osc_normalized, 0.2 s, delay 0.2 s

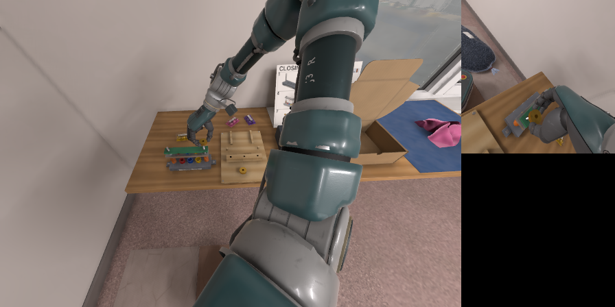R 422 -355 145, 0 -1 -100, 51 86 -1, 23, tips 15 28 124, 24 65 125, 6 65 125, -10 43 56, -22 42 51. Base. Head -54 50. Camera 84 -89 570, 39 -50 -77, -80 -59 -2

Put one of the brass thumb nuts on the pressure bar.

[0.007, 0.008, -0.039, 0.011, -0.011, 0.001, 0.83, 0.000, 0.000, 0.000, 0.000, 0.000, 0.000, 0.000, 0.000, 0.000, 0.000, 0.000, 0.000, 0.000, 0.000, 0.000, 0.000, 0.000, 0.000, 0.000, 0.000]
